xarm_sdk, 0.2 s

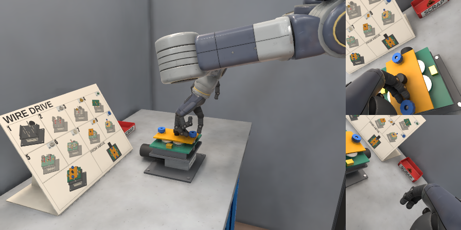R 443 -272 193, 0 0 -100, 94 34 0, 70, tips 15 5 124, 24 89 125, 7 89 125, -10 40 66, -21 39 60. L 422 -1 141, -22 -6 -97, -95 -24 22, 28, tips 15 -25 124, 23 -68 125, 6 -68 125, -10 -42 64, -22 -40 58. Base. Camera 190 797 486, 34 -88 -33, -93 -35 0
right.set_servo_cartesian([442.9, -271.7, 192.9, 179.9, 0.1, 110.0])
right.set_gripper_position(617)
right.move_thumb(15.0, 4.5, 124.0)
right.move_index(24.0, 89.3, 125.2)
right.move_middle(6.5, 89.2, 124.9)
right.move_ring(-10.2, 40.4, 66.0)
right.move_little(-21.3, 39.3, 59.7)
left.set_servo_cartesian([422.1, -1.1, 140.5, 167.1, -0.2, -75.9])
left.set_gripper_position(249)
left.move_thumb(14.7, -24.7, 124.0)
left.move_index(23.4, -68.0, 125.1)
left.move_middle(6.1, -67.7, 125.2)
left.move_ring(-10.0, -41.6, 64.2)
left.move_little(-21.6, -40.4, 58.3)
base.move(0.0, 0.0, 0.0)

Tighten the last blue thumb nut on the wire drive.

right.set_servo_cartesian([443.3, -271.4, 192.6, 180.0, 0.1, 110.0])
right.set_gripper_position(621)
right.move_thumb(15.1, 4.6, 124.0)
right.move_index(24.0, 89.4, 125.2)
right.move_middle(6.6, 89.4, 124.9)
right.move_little(-20.9, 39.4, 59.9)
left.set_servo_cartesian([422.3, -0.7, 139.0, 167.0, 0.0, -46.3])
left.set_gripper_position(250)
left.move_thumb(14.5, -24.8, 124.0)
left.move_index(23.4, -68.1, 125.0)
left.move_ring(-10.0, -40.7, 64.9)
left.move_little(-21.7, -39.5, 59.1)
